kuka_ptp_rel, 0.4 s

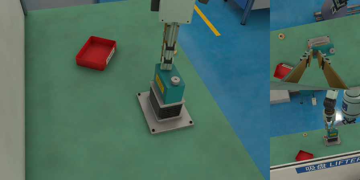R joints -36 34 113 0 33 -21, 592 402 200, 0 -1 -100, -84 54 0, 24. Torso joints 166. Base. Camera 102 818 732, 58 -36 -73, -50 -87 3

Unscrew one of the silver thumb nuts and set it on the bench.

PTP_REL {A1 0.18, A2 0.04, A3 -0.11, A4 0.64, A5 0.20, A6 -35.12}
GRIP(0.0)
